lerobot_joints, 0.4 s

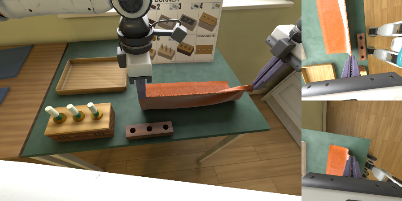R joints 93 57 -83 96 -88 98 -64, 479 -320 945, 0 0 -100, -98 -22 0, 4. L joints 102 26 -91 108 101 -90 5, 392 63 953, 0 0 -100, -97 -22 0, 2. Torso joints 323. Base. Head 6 55. Camera 142 8 1281, 57 6 -82, 11 -99 0
{"right_j1.pos": 92.7, "right_j2.pos": 57.2, "right_j3.pos": -83.5, "right_j4.pos": 95.6, "right_j5.pos": -87.5, "right_j6.pos": 98.3, "right_j7.pos": -64.1, "right_grip.pos": 3, "left_j1.pos": 101.8, "left_j2.pos": 25.8, "left_j3.pos": -91.2, "left_j4.pos": 108.2, "left_j5.pos": 101.1, "left_j6.pos": -90.3, "left_j7.pos": 5.3, "left_grip.pos": 2, "t1.pos": 323.2, "forward.pos": 0.0, "left.pos": 0.0, "turn_left.pos": 0.0, "pan.pos": 6.1, "tilt.pos": 55.0}

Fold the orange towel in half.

{"right_j1.pos": 92.2, "right_j2.pos": 55.8, "right_j3.pos": -83.7, "right_j4.pos": 93.4, "right_j5.pos": -88.1, "right_j6.pos": 97.9, "right_j7.pos": -65.0, "right_grip.pos": 0, "left_j1.pos": 101.1, "left_j2.pos": 25.6, "left_j3.pos": -91.6, "left_j4.pos": 106.3, "left_j5.pos": 100.4, "left_j6.pos": -90.2, "left_j7.pos": 3.5, "left_grip.pos": 0, "t1.pos": 323.1, "forward.pos": 0.0, "left.pos": 0.0, "turn_left.pos": 0.0, "pan.pos": 6.0, "tilt.pos": 55.0}
